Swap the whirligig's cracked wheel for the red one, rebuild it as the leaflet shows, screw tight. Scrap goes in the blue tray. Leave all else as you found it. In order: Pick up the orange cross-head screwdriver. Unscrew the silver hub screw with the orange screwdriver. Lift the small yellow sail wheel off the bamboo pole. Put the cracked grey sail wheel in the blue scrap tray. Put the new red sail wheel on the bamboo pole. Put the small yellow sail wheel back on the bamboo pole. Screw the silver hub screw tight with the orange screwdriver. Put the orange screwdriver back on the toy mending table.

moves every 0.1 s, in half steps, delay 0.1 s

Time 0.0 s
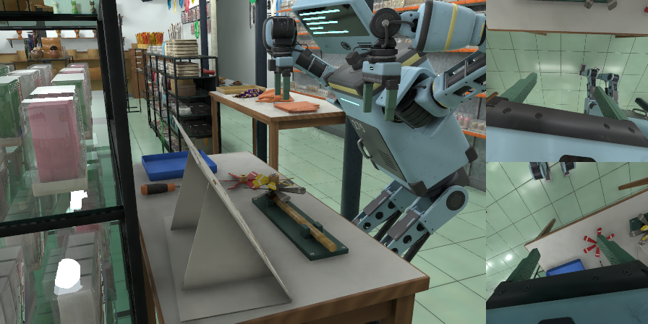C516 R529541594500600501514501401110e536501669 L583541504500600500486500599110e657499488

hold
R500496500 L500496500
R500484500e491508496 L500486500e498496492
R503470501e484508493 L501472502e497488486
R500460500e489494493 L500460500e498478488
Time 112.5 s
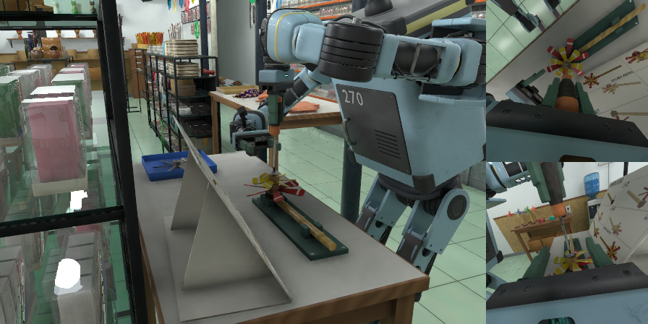C516 R513566518534500406406500466070e526560641 L519544505500600500453500411029e546500435

L499490503501476502500
L501498502501442502500e503488501
L501500502503406501500
L500500504503392501500
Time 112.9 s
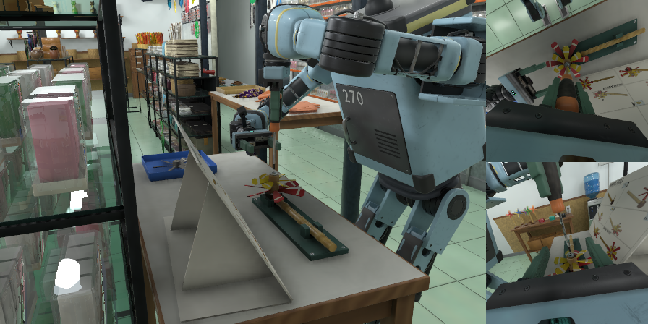C516 R513566518534500406406500466070e526560640 L519543505499600500496500400029e546497435

L499502503502390499500e500482504
L498500504500388500500
L498498504501388502500
L499500503501390502500
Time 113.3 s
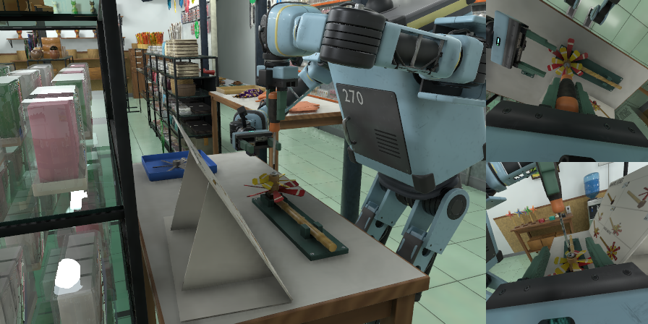C516 R513566518534500406406500466070e526560640 L519543506500600500572500431029e546494436

L498500501501390502500e502482503
L497500502503388501500
L496500500503388501500e504480502
L496500500503388501500
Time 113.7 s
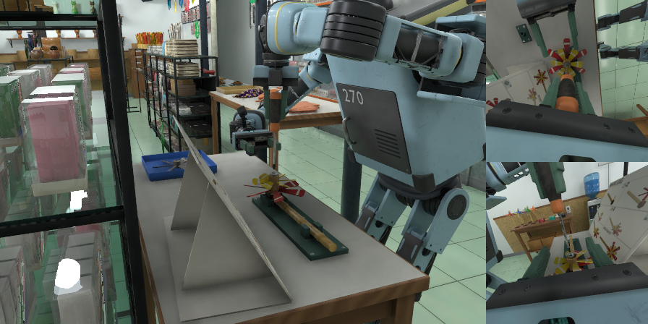C516 R513566518534500406406500466070e526560640 L518543507500600500600500509029e547491437

L496498498501388502500
L496500498501390502500e504480502
L498500497503390501500
L498500497503388501500e505480501
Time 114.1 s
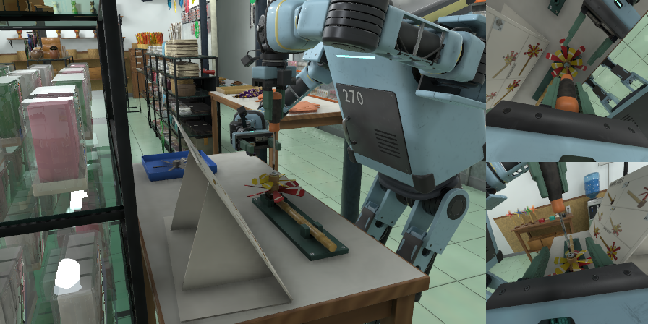C516 R513567518534500406406500466070e526560640 L517543506500600500559500581029e548487437

L498500497501388502500
L500500496501388502500e506476506
L501500495503390501500
L500498496503390501500e508476502
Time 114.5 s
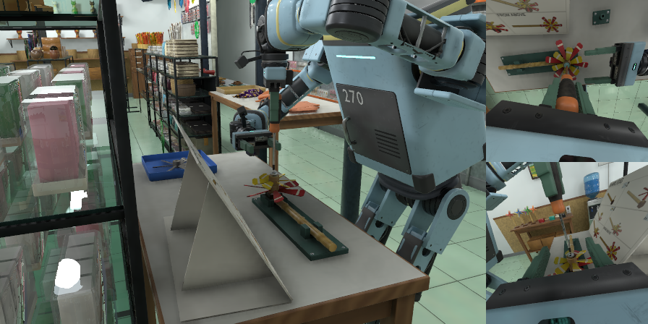C516 R513566518534500406406500466070e526560640 L517543505499600500477500597029e549482437

L502502496503388501500
L503502498501388502500
L502504496501396502500e507476505
L502512499500436500500
